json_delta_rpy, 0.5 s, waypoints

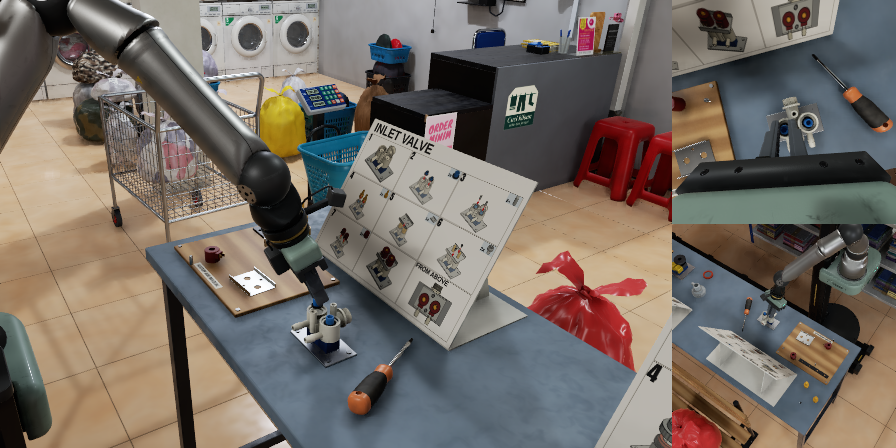R -144 -512 78, -7 -38 -92, -99 17 0, 12. Base. Camera -825 -73 582, 74 -51 -43, -56 -83 3

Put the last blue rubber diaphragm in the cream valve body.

{"arm": {"position": {"x": -0.1, "y": 0.1, "z": -7.9}, "grip": 0.06}, "base": {"forward": -0.1, "left": 0.0, "turn_left": 0.0}}
